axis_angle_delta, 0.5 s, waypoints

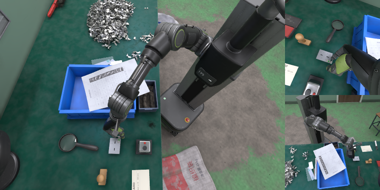R 640 -85 852, 0 60 -80, 49 -69 -53, 15, tips 16 28 113, 18 70 113, 6 50 70, -12 46 63, -26 43 58. Camera 661 17 1501, -33 -24 -91, -72 69 8

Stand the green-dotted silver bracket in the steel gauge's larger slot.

position: -0.4 -0.1 -0.6; rotation: 0.22 0.26 -0.94 36.7; thumb: 0.0 0.0 0.0; index: 0.0 0.2 0.0; middle: 0.0 0.0 0.0; ring: 0.0 0.0 0.0; little: 0.0 0.0 0.0
